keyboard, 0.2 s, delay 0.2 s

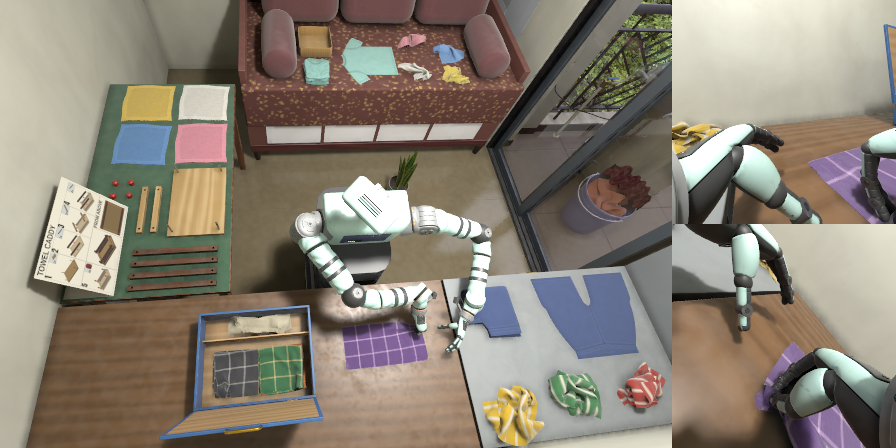R 492 1567 323, 0 100 -1, 16 0 -99, 0, tips 13 33 103, 18 45 105, 4 45 104. L 590 1531 274, -73 63 -28, -12 29 95, 81, tips 12 11 103, 18 -89 104, 4 -90 105. Base. Camera 1580, 8 89 45, 100 -9 0

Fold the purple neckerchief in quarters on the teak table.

R> r6 s1
